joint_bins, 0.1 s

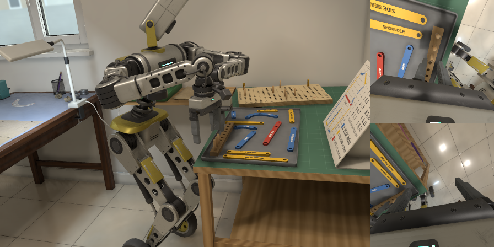R joints 90 53 -76 86 89 -104 33, 490 -310 163, 0 0 -100, 0 -100 0, 110. L joints 83 -2 -84 83 -98 96 11, 394 -91 85, 0 0 -100, -96 -29 0, 26. Torso joints 307. Base. Camera 1038 -1152 564, -56 75 -34, 82 57 -9

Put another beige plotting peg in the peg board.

128 128 128 128 128 128 128 255 125 128 125 127 125 125 127 59 128 128 128 128
